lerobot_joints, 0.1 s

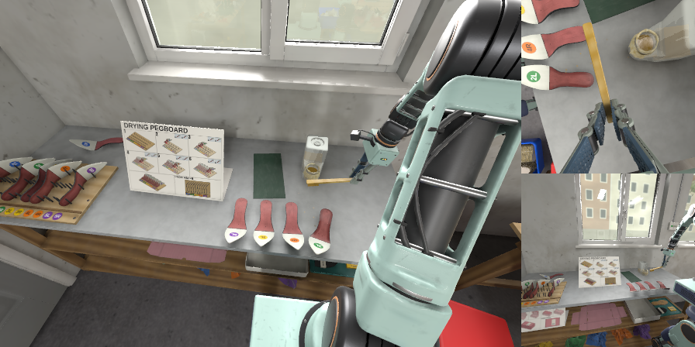R joints 16 35 -7 99 17 47 56, 519 -143 182, 5 14 -99, 100 2 5, 13. Torso joints 408. Base. Head 6 49. Camera -2 143 762, 66 7 -75, 10 -99 0
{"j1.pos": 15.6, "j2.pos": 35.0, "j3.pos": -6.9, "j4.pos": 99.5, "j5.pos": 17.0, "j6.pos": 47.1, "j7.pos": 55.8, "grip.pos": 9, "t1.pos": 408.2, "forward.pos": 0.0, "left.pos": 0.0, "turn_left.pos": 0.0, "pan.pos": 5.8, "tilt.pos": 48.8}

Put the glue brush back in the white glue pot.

{"j1.pos": 10.3, "j2.pos": 35.9, "j3.pos": -8.4, "j4.pos": 91.9, "j5.pos": 13.3, "j6.pos": 53.0, "j7.pos": 61.2, "grip.pos": 7, "t1.pos": 408.2, "forward.pos": 0.0, "left.pos": 0.1, "turn_left.pos": 0.0, "pan.pos": 5.6, "tilt.pos": 48.7}
